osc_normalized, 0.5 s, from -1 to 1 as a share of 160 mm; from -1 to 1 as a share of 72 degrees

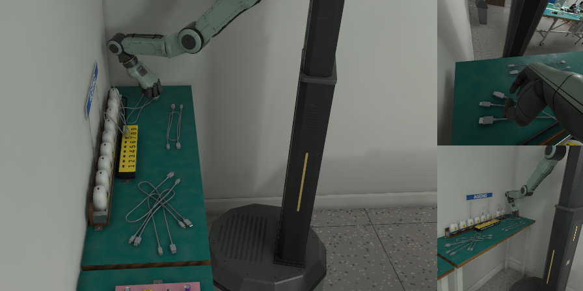R 552 -186 39, 4 -36 -93, -89 41 -20, 5, tips 22 39 129, 24 75 131, 8 53 90, -13 48 80. Base. Camera -9 1732 1114, 11 -82 -56, -99 -16 4

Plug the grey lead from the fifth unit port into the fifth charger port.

[-0.065, 0.028, -0.049, 0.049, 0.047, 0.050, 0.90, 0.000, 0.000, 0.000, 0.000, 0.000, 0.000, 0.000, 0.000, 0.000, 0.000, 0.000, 0.000, 0.000, 0.000, 0.000]
